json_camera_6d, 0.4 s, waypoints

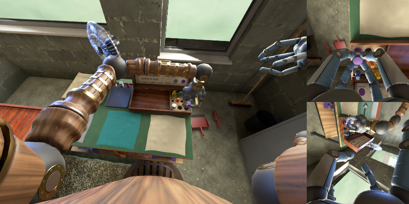R 536 -191 575, -79 11 60, -28 -94 -20, 40, tips 0 -30 179, 146 0 157, 0 30 179, -146 0 157. L 241 9 807, 1 54 84, -76 55 -34, 26, tips 0 22 179, 23 0 179, 0 -24 179, -24 0 179. Camera 1629, 0 -53 -85
{"right": {"position": [0.536, -0.191, 0.575], "rotation": [-0.537, 0.330, -0.776, -0.283, -0.938, -0.202], "gripper": 0.040, "thumb": [0.000, -0.030, 0.179], "index": [0.146, 0.000, 0.157], "middle": [0.000, 0.030, 0.179], "ring": [-0.146, 0.000, 0.157]}, "left": {"position": [0.241, 0.009, 0.807], "rotation": [0.650, 0.638, -0.412, -0.760, 0.553, -0.342], "gripper": 0.026, "thumb": [0.000, 0.022, 0.179], "index": [0.023, 0.000, 0.179], "middle": [0.000, -0.024, 0.179], "ring": [-0.024, 0.000, 0.179]}}

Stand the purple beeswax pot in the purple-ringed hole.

{"right": {"position": [0.536, -0.192, 0.575], "rotation": [-0.538, 0.330, -0.776, -0.283, -0.937, -0.202], "gripper": 0.039, "thumb": [0.000, -0.030, 0.179], "index": [0.146, 0.000, 0.158], "middle": [0.000, 0.030, 0.179], "ring": [-0.146, 0.000, 0.158]}, "left": {"position": [0.241, 0.016, 0.814], "rotation": [0.642, 0.647, -0.410, -0.766, 0.548, -0.336], "gripper": 0.012, "thumb": [0.000, 0.014, 0.175], "index": [0.010, 0.000, 0.173], "middle": [0.000, -0.012, 0.173], "ring": [-0.013, 0.000, 0.174]}}
